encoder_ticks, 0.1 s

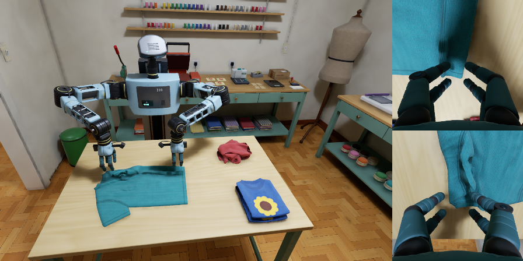R joints 106 51 -112 104 97 -78 49, 477 -225 70, 1 0 -100, 100 1 1, 45, tips 18 -31 131, 19 30 131, -19 30 131, -19 -31 131. L joints 104 33 -111 98 100 -75 61, 478 114 62, 0 0 -100, -100 1 0, 24, tips 18 20 131, 19 -20 131, -19 -20 131, -19 20 131. Torso joints 619. Base. Camera 1333 63 788, -84 14 -53, 14 99 4
3252,2634,773,3227,3152,1161,2606,45,18,-31,131,19,30,131,-19,30,131,-19,-31,131,3231,2418,783,3161,3184,1194,2744,24,18,20,131,19,-20,131,-19,-20,131,-19,20,131,619,0,0,2048

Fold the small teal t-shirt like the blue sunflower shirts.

3253,2650,770,3236,3153,1154,2612,45,18,-30,131,19,30,130,-19,31,131,-19,-31,131,3231,2419,782,3164,3183,1194,2745,24,18,20,131,19,-20,131,-19,-21,131,-19,20,131,619,0,0,2048
